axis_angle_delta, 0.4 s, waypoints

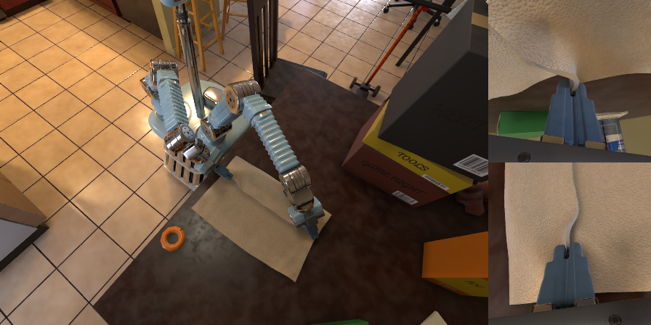R 262 440 44, -22 66 -72, 97 6 -24, 3. L 252 790 47, 18 64 -74, -84 50 23, 3. Camera 514 657 795, -39 -24 -89, -60 80 5

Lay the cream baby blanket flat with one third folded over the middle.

right position: 0.6 0.0 -0.7; rotation: -0.45 0.16 -0.88 1.0; gripper: 0.1
left position: 0.6 0.1 -0.7; rotation: -0.07 0.13 -0.99 0.6; gripper: 0.5
